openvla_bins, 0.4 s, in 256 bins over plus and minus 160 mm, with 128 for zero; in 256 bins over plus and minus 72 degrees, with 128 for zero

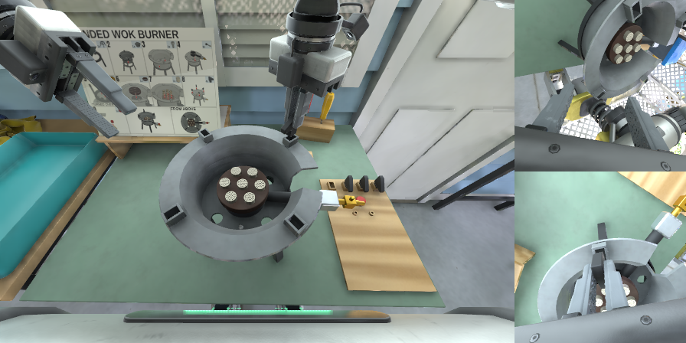R 72 -104 335, -1 61 79, 65 60 -46, 11. L -225 -85 273, 59 71 38, 78 -39 -49, 62. Base. Head 0 52. Camera 496, 0 -62 -79

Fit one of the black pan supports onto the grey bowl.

128 130 130 128 129 128 1 128 128 128 128 128 128 144 128 128 128 128 128
